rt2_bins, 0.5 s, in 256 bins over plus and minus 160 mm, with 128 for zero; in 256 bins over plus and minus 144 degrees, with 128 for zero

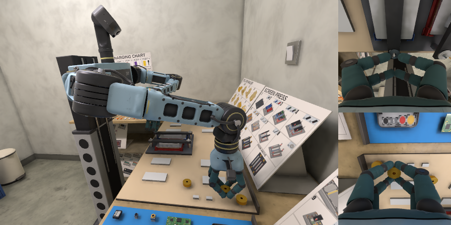R 554 -338 54, 0 0 -100, -100 0 0, 0, tips 19 -9 130, 19 7 130, -19 7 129, -19 -8 130. L 219 45 55, -14 0 -99, 0 -100 0, 12, tips 19 13 109, 19 -15 110, -19 -7 108, -19 7 108. Base. Camera 494 -720 410, -21 93 -29, 98 19 -9

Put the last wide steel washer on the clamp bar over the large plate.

0 128 128 128 128 128 128 255 128 128 128 128 128 128 128 128 128 128 128 128 128 128 151 128 128 128 204 128 131 127 128 126 127 128 119 130 128 137 130 128 128 128
